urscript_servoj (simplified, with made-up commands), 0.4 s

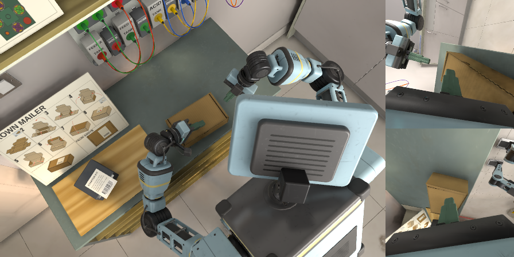R joints 106 43 -54 110 93 -89 -46, 510 -137 135, 12 47 -88, -92 -28 -27, 0. L joints 78 23 -34 104 -87 76 -128, 498 3 107, -7 -90 -44, 4 44 -90, 0. Torso joints 324. Base. Camera 219 204 1165, 26 -15 -95, -61 -79 -4
right: servoj([1.8559, 0.7582, -0.9453, 1.9230, 1.6277, -1.5486, -0.8083])
right: rq_move(255)
left: servoj([1.3622, 0.3952, -0.5916, 1.8168, -1.5166, 1.3317, -2.2400])
left: rq_move(255)
set_torso([0.324])
set_base([0.000, 0.000, 0.0000])

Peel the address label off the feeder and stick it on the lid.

right: servoj([1.8487, 0.7087, -0.9477, 1.8645, 1.6371, -1.5255, -1.3482])
left: servoj([1.3643, 0.3955, -0.5907, 1.8175, -1.5157, 1.3325, -2.2383])
set_torso([0.323])
